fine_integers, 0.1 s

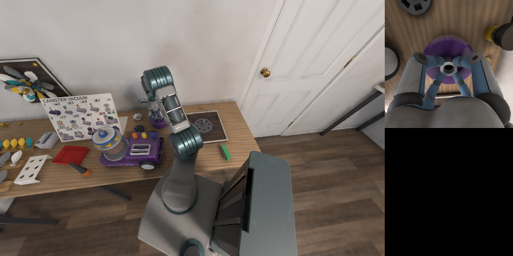R 445 -437 74, 0 0 -100, -39 -92 0, 34, tips 0 -26 156, 26 0 157, 0 26 157, -27 0 157. Base. Head -69 52. Camera -33 93 777, 22 -57 -79, -93 -36 0
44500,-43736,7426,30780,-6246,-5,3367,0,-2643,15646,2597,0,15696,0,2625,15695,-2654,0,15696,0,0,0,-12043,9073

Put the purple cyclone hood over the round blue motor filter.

44558,-43615,7714,30803,-6228,-19,1867,0,-1647,15252,827,0,14886,0,863,14885,-965,0,14886,0,0,3,-12039,9073
